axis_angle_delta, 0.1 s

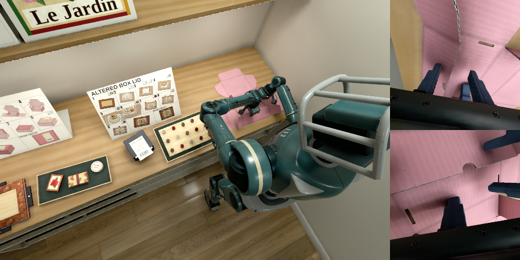R 484 -156 17, -6 43 -90, -17 89 43, 0. L 427 -95 41, 10 -24 -97, 98 20 5, 52. Base. Camera -33 469 1063, 36 -18 -91, -25 -96 9

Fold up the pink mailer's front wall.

right position: -0.3 0.0 -0.7; rotation: -0.13 0.98 0.11 1.2; gripper: 0.0
left position: 0.8 0.3 -1.4; rotation: 0.31 -0.91 0.28 2.3; gripper: 5.0
base: 0.0 0.0 0.0
